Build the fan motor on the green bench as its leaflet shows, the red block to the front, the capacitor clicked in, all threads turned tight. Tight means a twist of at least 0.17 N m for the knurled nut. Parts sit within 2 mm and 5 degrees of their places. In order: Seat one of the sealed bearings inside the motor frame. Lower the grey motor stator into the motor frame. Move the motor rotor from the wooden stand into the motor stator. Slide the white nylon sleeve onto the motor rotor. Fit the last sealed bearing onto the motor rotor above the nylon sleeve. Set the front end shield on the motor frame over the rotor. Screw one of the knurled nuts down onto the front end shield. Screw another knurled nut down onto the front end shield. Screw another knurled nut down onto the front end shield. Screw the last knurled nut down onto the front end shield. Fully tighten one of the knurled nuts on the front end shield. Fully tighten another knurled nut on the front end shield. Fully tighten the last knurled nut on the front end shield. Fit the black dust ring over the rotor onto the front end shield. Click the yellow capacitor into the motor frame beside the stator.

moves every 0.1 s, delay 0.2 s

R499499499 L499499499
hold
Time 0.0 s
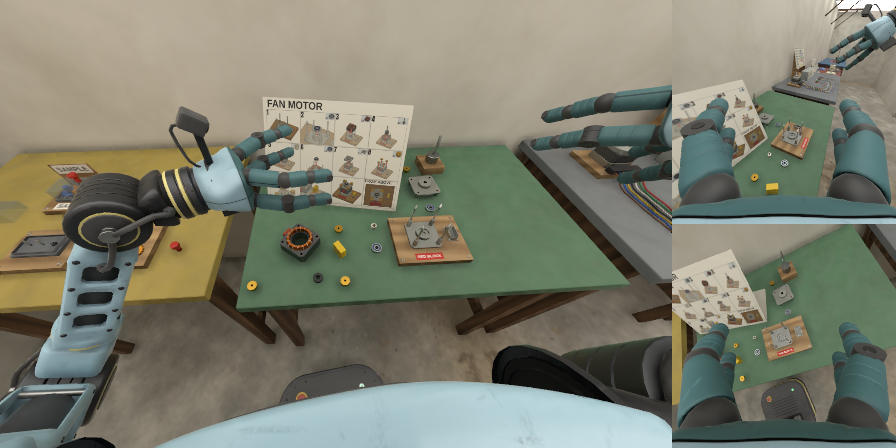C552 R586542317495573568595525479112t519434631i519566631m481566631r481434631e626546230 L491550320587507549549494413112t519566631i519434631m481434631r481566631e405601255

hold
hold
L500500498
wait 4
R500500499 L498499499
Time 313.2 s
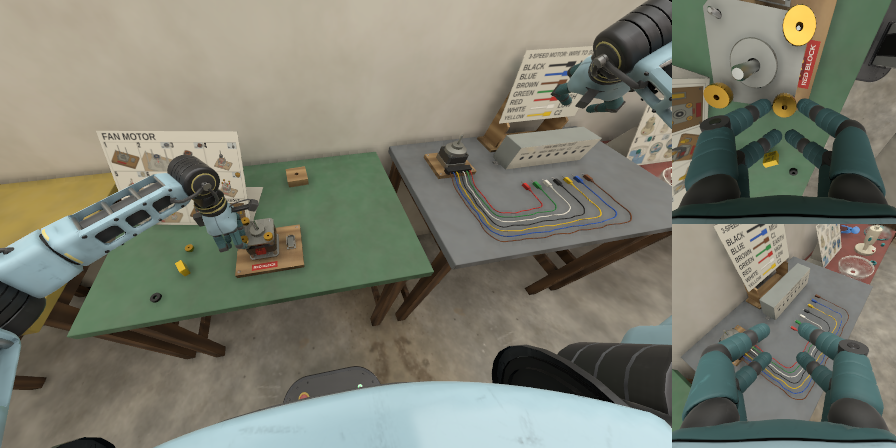C552 R633551377558557558571500430028t518478631i519522631m481522631r481477631e624546276 L436626335500600500540500408026t519521631i519479631m481490627r481509627e394568271

L503500495500471500500i500499501m500490503r500510503
L503499495500470500500t499500500m500493502r500507502
L505499495500457500500r500505501
L508499495500441500500m500497501r500503501
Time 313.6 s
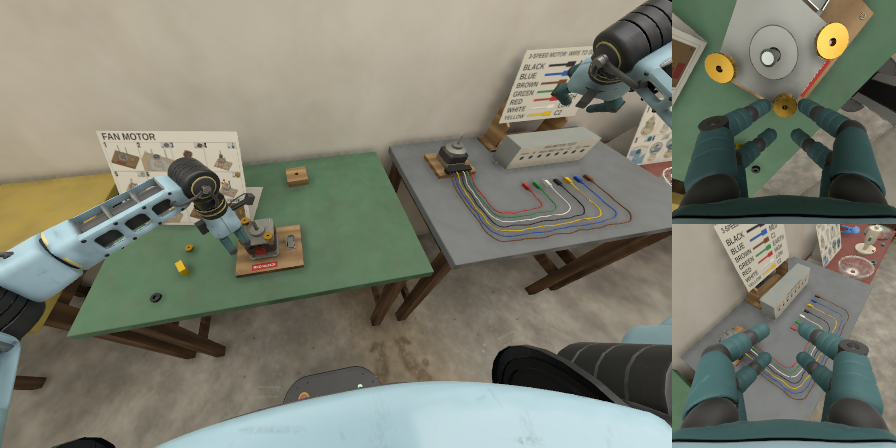C552 R633551377558557558571500430028t518478631i519522631m481522631r481477631e624546276 L437626334500600500574500432027t519522631i519478631m481482630r481518630e393569271

L511500496500428500500
L512500497500423500500
L510500499500430500500
L509500501501441500500
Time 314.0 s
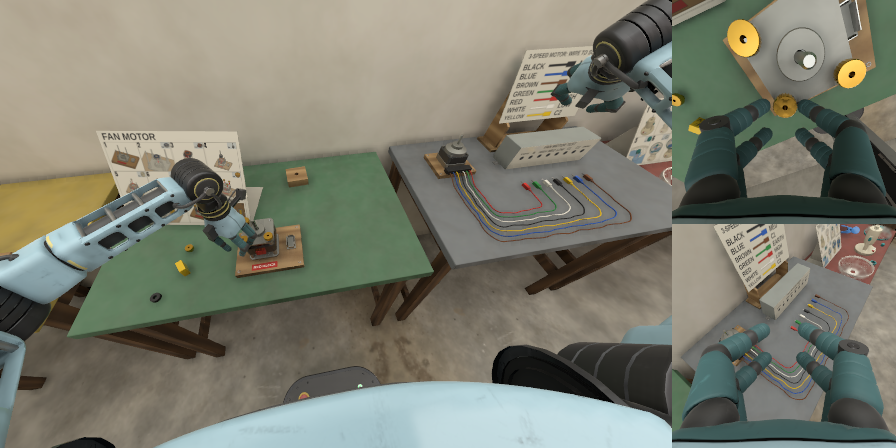C552 R633551377558557558571500430028t518478631i519522631m481522631r481477631e624546276 L439626333500600500597500477028t518522631i519478631m481479631r481522631e394571271

L505500501500461500500
L502499500500478500500
hold
hold
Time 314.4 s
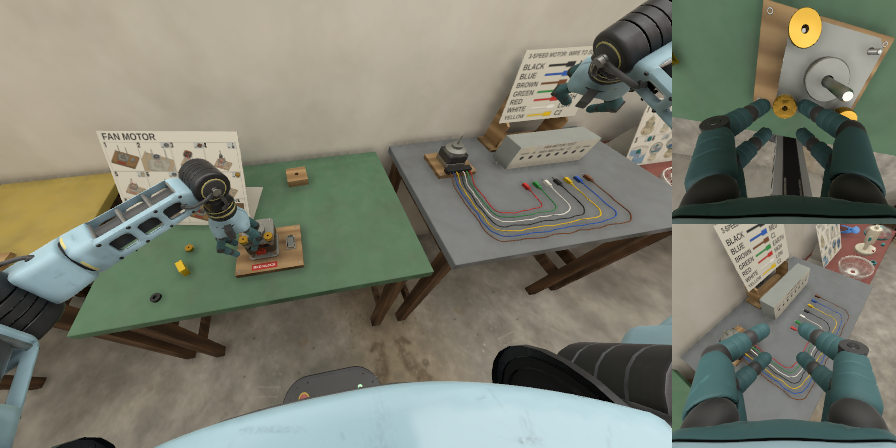C552 R633551377558557558571500430028t518478631i519522631m481522631r481477631e624546276 L442626333500600500589500546028t518522631i519478631m481478631r481522631e396573272

hold
hold
L500500499501501500500t500501500i500499500m500499500r500501500
Lt500496500i500505500m500505500r500495500
hold
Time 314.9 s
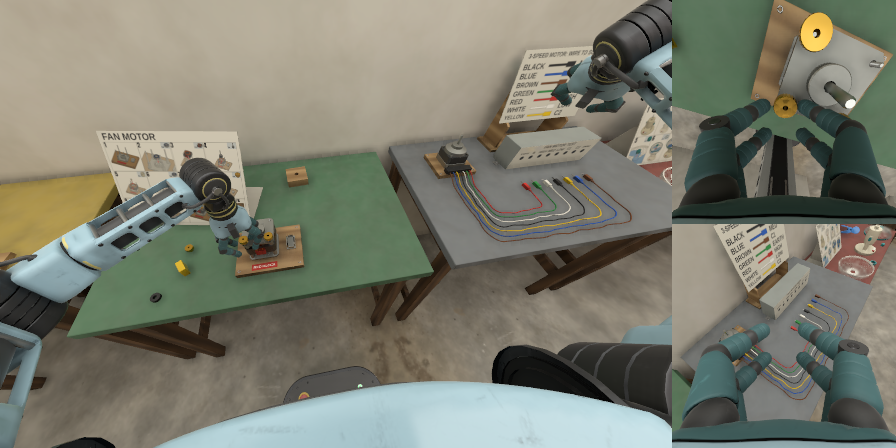C552 R633551377558557558571500430028t518478631i519522631m481522631r481477631e624546276 L443626333500600500587500550028t518522631i519478631m481478631r481522631e396573272

L499500499500501500500m500505500
Lt500501500i500501500m500505500r500495500
Lt500495498i500509497m500508497r500492497
Lt500482492i500527487m500525487r500475488
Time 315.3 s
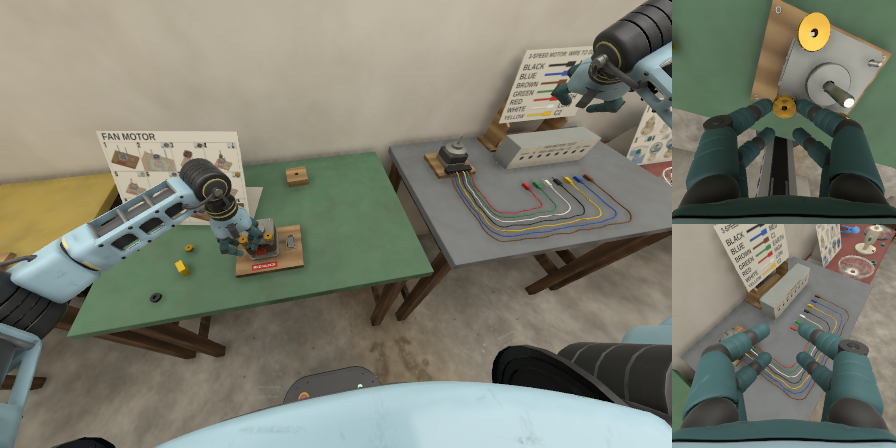C552 R633551377558557558571500430028t518478631i519522631m481522631r481477631e624546276 L443626333500600500587500549023t518520631i519481631m481482631r481518631e396573272

Lt500471485i500541474m500538474r500463475
Lt500469482i500544468m500536472r500465472
L499499498500501500500t501469483m500531476r500470476
L498499498500505500500
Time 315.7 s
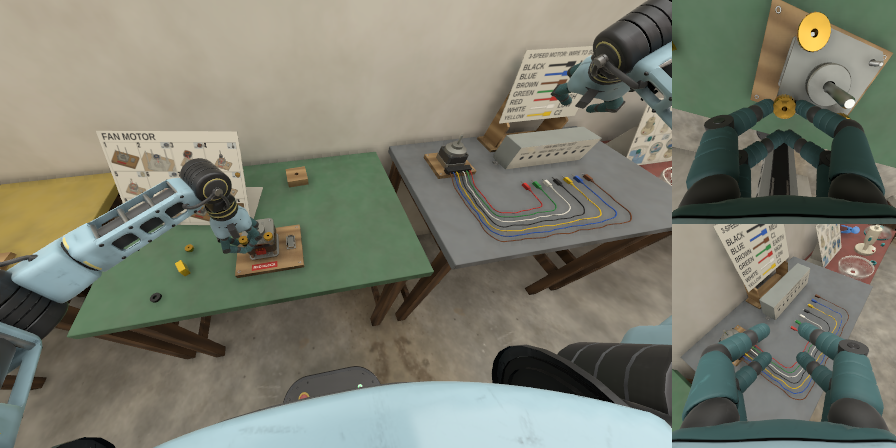C552 R633551377558557558571500430028t518478631i519522631m481522631r481477631e624546276 L443626333500600500587500549018t518517630i519483631m481495626r481505626e396573272

L497499498500511500500
L496499498500517500500
L496499497501520499500
L495499498501523499500
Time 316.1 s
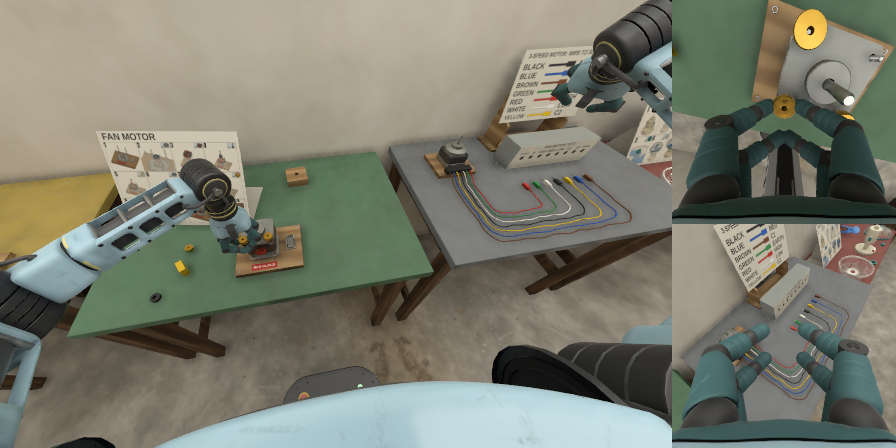C552 R633551377558557558571500430028t518478631i519522631m481522631r481477631e623546276 L442626333500600500592500540018t519517629i519483631m481496626r481505626e396573272

L495499498501524500500
L495499498500524500500
L495499498500524500500
L495499499500524500500
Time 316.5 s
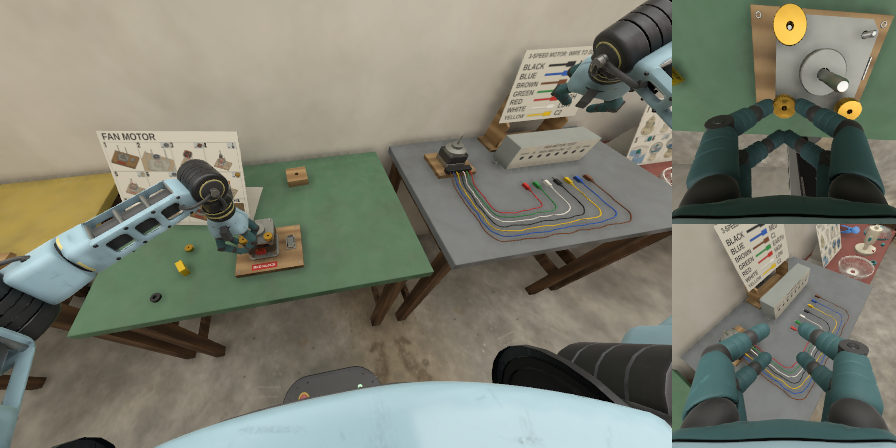C552 R633551377558557558571500430028t518478631i519522631m481522631r481477631e624546276 L441626332500600500599500516017t520517629i519483631m481496626r481505626e395572271

L495499499500524500500
L495499499500524500500
L495499499500524499500
L495499500501520499500
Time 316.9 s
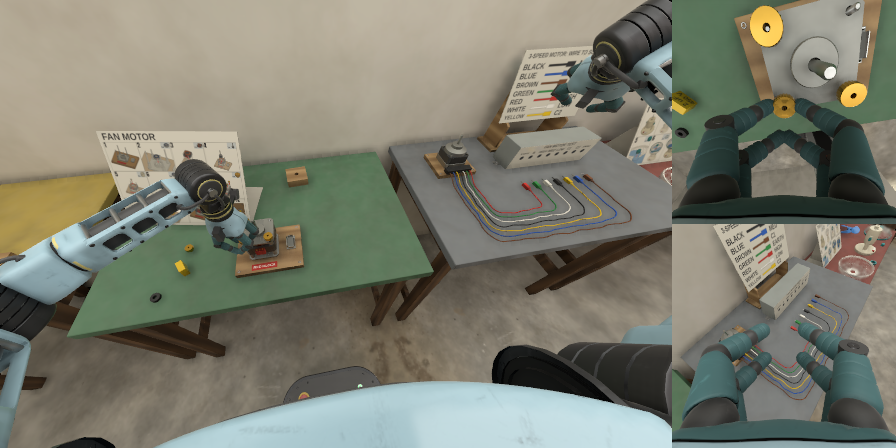C552 R633551377558557558571500430028t518478631i519522631m481522631r481477631e623546276 L440626332500600500600500494017t520517629i519484630m481496626r481505626e394571271

L496499500501515499500
L497499499501511500500t498470484i501543468
L497499499500509500500i501543468
L497499499500509500500i501543468
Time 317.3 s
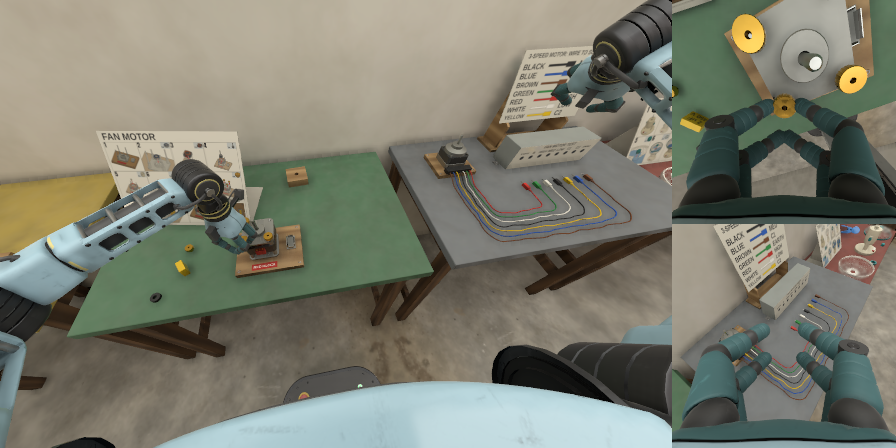C552 R633551377558557558571500430028t518478631i519522631m481522631r481477631e623546276 L439626333500600500597500474017t520517629i519484630m481496626r481505626e394571271

L497499499500509500500i502543468
L497499499500509500500i502543468
L499499498500499500500i502543468
Li502543468
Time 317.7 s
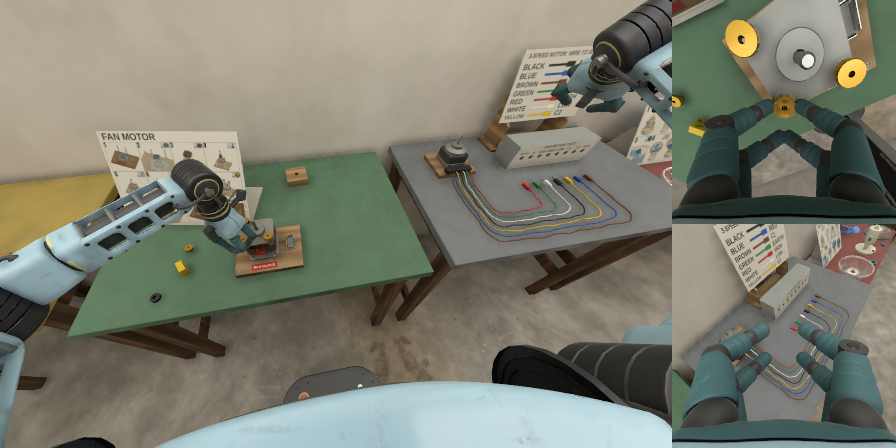C552 R633551377558557558571500430028t518478631i519522631m481522631r481477631e623546276 L439626333500600500593500464017t520517630i519484630m481496626r481505626e393570270

Li502543468
Li502543468
Li502543467
Lt499475488i502537476m500525482r500475482
